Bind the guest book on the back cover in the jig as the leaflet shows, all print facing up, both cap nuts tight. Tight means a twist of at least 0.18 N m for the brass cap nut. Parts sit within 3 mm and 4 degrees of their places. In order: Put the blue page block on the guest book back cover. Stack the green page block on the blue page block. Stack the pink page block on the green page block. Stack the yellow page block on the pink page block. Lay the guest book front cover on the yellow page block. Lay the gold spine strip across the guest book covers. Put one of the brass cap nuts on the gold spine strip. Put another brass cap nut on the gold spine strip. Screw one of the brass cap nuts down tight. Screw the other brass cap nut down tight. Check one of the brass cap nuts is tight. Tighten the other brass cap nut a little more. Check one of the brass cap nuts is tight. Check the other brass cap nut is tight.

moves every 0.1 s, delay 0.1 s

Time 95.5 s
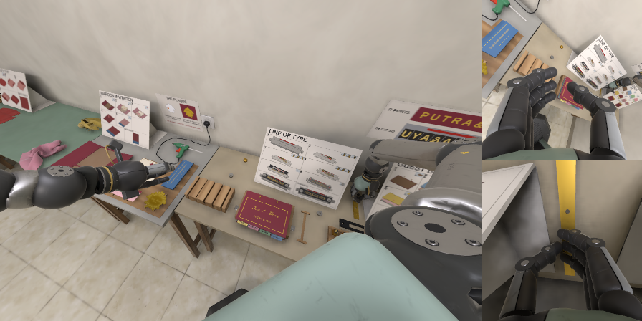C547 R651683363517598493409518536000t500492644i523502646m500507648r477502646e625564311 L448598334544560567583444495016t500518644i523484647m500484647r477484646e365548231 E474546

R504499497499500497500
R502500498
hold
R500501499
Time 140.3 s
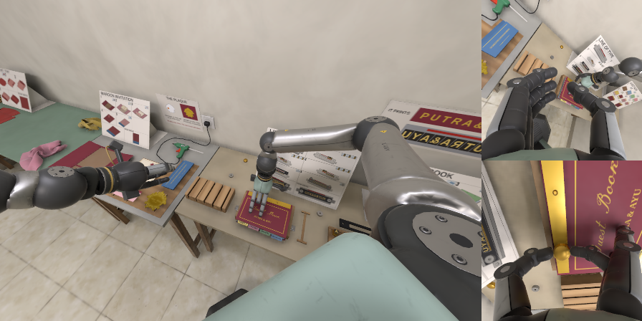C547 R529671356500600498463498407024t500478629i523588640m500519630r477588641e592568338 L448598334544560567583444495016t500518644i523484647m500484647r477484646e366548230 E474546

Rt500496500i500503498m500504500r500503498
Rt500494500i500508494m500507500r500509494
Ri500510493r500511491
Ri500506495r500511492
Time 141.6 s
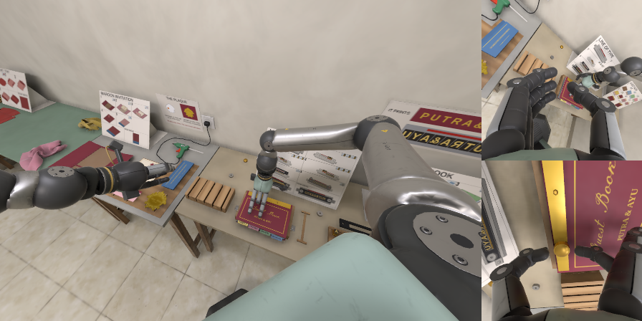C547 R529670357500600498463498407037t500472628i523600632m500526630r477601631e592568338 L448598334544560567583444495016t500518644i523484647m500484647r477484646e366548230 E474546

R500482499
R499484499
R500491499
hold
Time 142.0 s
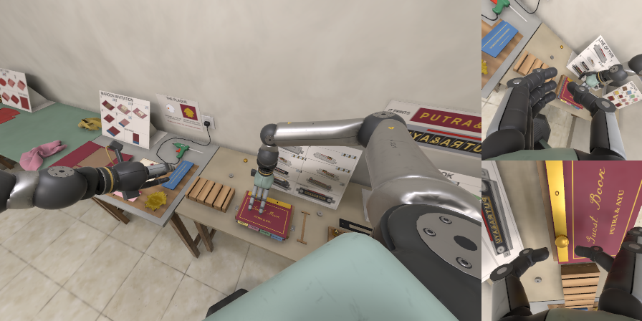C547 R529663357500600498463498407037t500472629i523600632m500526630r477601631e594565338 L448598334544560567583444495016t500518644i523484647m500484647r477484646e366548231 E474546

hold
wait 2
B504501500
B513503500
B526505500
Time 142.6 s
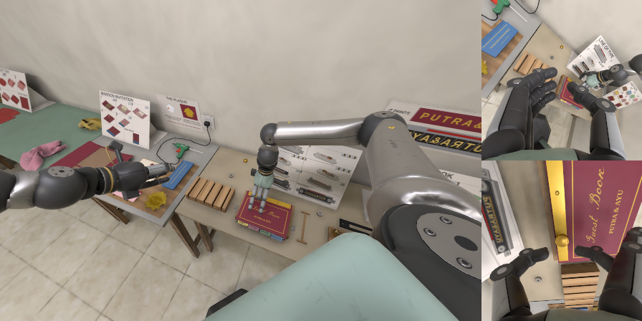C546 R528663357500600498463498407037t500472629i523600632m500526630r477601631e592565340 L448598335544559567583444495016t500518644i523484647m500484647r477484646e364548232 E474546

B534506500
R497501503 B536506500
B531506500
B520504500
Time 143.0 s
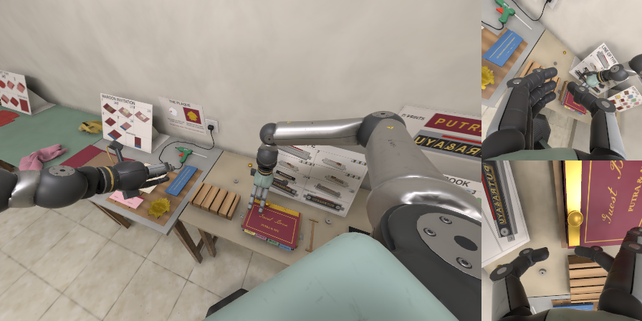C547 R529663357500600497463498407037t500472629i523600632m500526630r477601631e594565338 L448599335544560567583444495016t500518644i523484647m500484647r477484646e366548231 E474546

hold
hold
hold
hold
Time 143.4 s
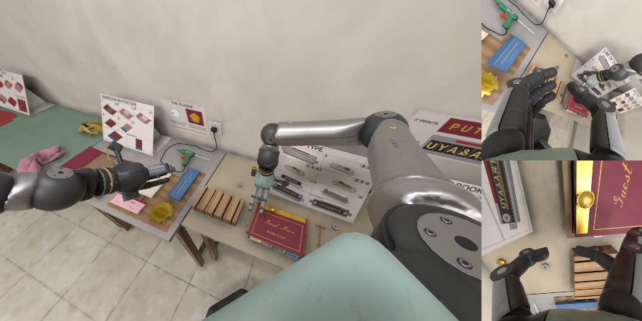C547 R529662356500600498463498407037t500472629i523600632m500526630r477601631e595564337 L449598333544559567583444495016t500518644i523484647m500484647r477484646e366548229 E474546

hold
hold
hold
hold
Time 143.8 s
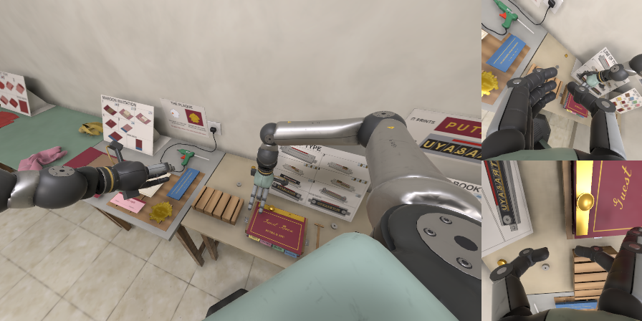C547 R529663357500600497463498407037t500472629i523600632m500526630r477601631e594565337 L448598334544560567583444495016t500518644i523484647m500484647r477484646e366548230 E474546

hold
hold
R493496494501505501500
R484493488502512502500
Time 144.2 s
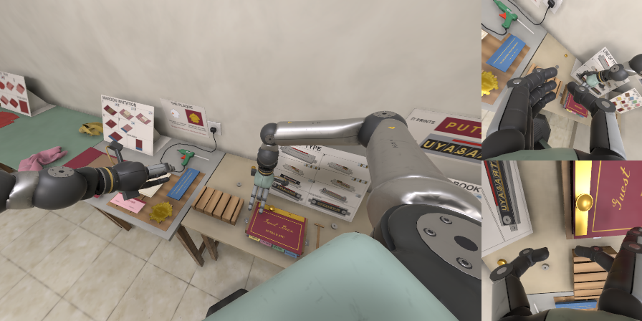C546 R529663357500600498463498407037t500472629i523600632m500526630r477601631e594565338 L448598334544559567583444495016t500518644i523484647m500484647r477484646e365548231 E474546

R475492481503520503500e490498505
R468492476503527504500e484495508
R465492479504532505500
R465493487504535506500
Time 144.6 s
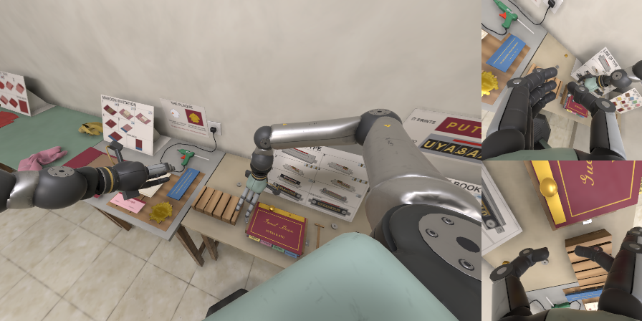C547 R518660350495600502438499421037t500472629i523600632m500526630r477601631e590564340 L448598334544560567583444495016t500518644i523484647m500484647r477484646e366548230 E474546

R472495505505535506500
R483497524505534506500
R495499538505533506500
R505500545506530505500
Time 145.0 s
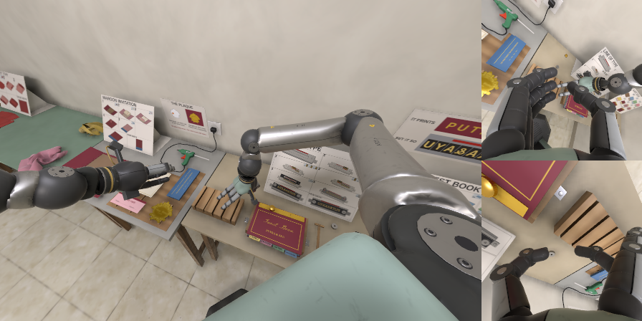C547 R507658352491599513407497463037t500472629i523600632m500526630r477601631e583566342 L448598334544559567583444495016t500518644i523484647m500484647r477484646e366548231 E474546

R512501549505523503500e501498500
R515502550503515502500e501497500
R517502551502508500500e498498501
R519503551500504499500e495499502
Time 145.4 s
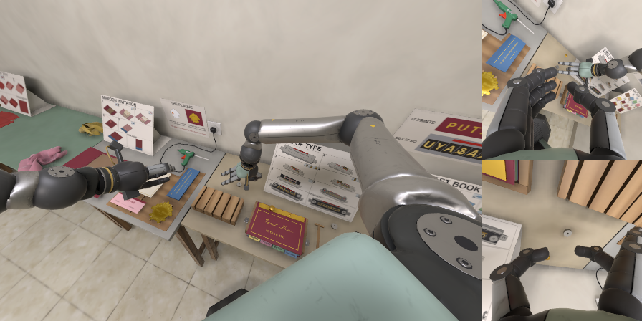C547 R510659374493597522400493498037t500472629i523600632m500526630r477601631e584566342 L448598334544559567583444495016t500518644i523484647m500484647r477484646e366548230 E474546

R519502551498503499500e490500503
R520502551497503499500e483499505
R520503548496502499500e475499507
R519504545496502499500
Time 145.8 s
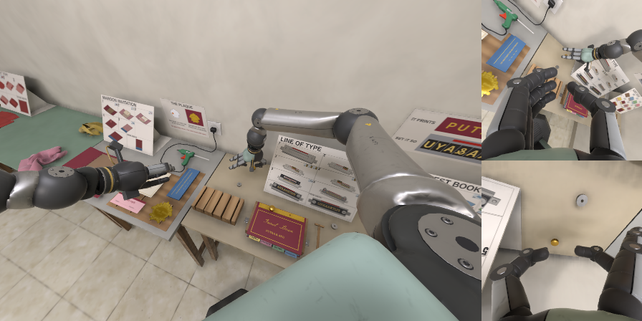C547 R518660397495598520400495504037t500472629i523600632m500526630r477601631e579565343 L448598334544560567583444495016t500518644i523484647m500484647r477484646e366548230 E474546

R515510537497502499500
R510518525498501499500
R506526512
R503529503
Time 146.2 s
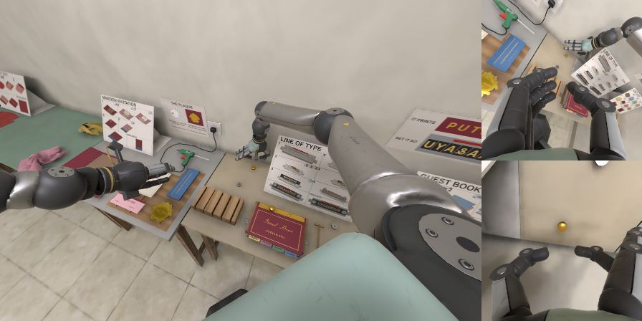C547 R525665413497599514400496506037t500472629i523600632m500526630r477601631e566567345 L448598334544560567583444495016t500518644i523484647m500484647r477484646e366548230 E474546

R501525499
R501519498
R501511498
hold
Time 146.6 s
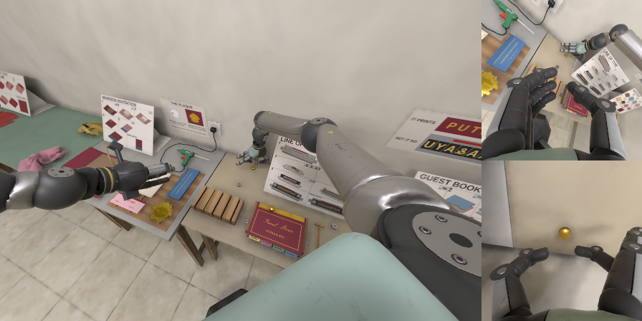C547 R525677414497599514400496506037t500472629i523600632m500526630r477601631e560574344 L448598334544560567583444495016t500518644i523484647m500484647r477484646e366548230 E474546

hold
hold
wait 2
R497508499502501499500
R494518499503502499500
